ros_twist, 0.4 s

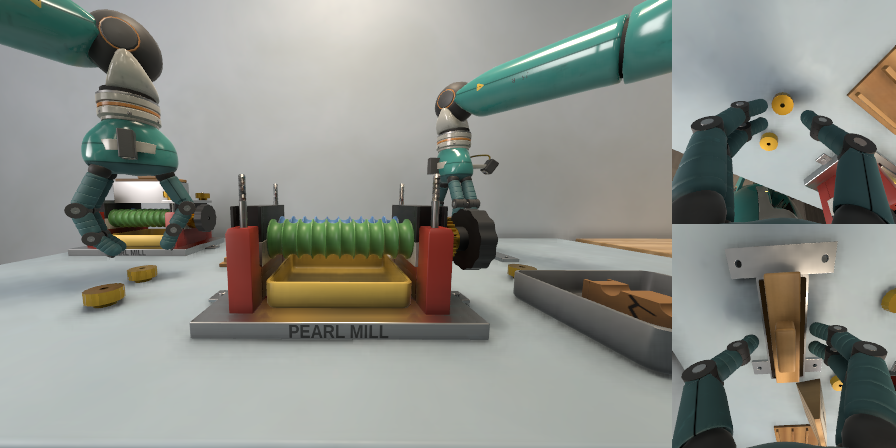R 636 -220 57, -1 1 -100, -100 0 1, 56, tips 0 -37 145, 12 36 147, -12 36 146. L 476 261 54, 0 0 -100, 54 -84 0, 36, tips 0 27 145, 12 -26 146, -12 -26 146. Base. Head 1 6. Camera 187 1 106, 99 1 -10, 1 -100 0

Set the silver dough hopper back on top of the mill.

right_twist: {linear: {x: -0.001, y: 0.001, z: -0.040}, angular: {x: 0.00, y: 0.00, z: 0.00}}
right_gripper: {position: 0.049}
right_thumb: {thumb_x: 0.000, thumb_y: 0.016, thumb_z: -0.001}
right_index: {index_x: 0.000, index_y: -0.011, index_z: -0.001}
right_middle: {middle_x: 0.000, middle_y: -0.014, middle_z: -0.001}
left_twist: {linear: {x: 0.000, y: 0.000, z: 0.000}, angular: {x: 0.00, y: 0.00, z: 0.00}}
left_gripper: {position: 0.036}
left_thumb: {thumb_x: 0.000, thumb_y: 0.000, thumb_z: 0.000}
left_index: {index_x: 0.000, index_y: 0.000, index_z: 0.000}
left_middle: {middle_x: 0.000, middle_y: 0.000, middle_z: 0.000}
cmd_vel: {linear: {x: 0.000, y: 0.000}, angular: {z: 0.000}}
head: {pan: 0.00, tilt: 0.00}
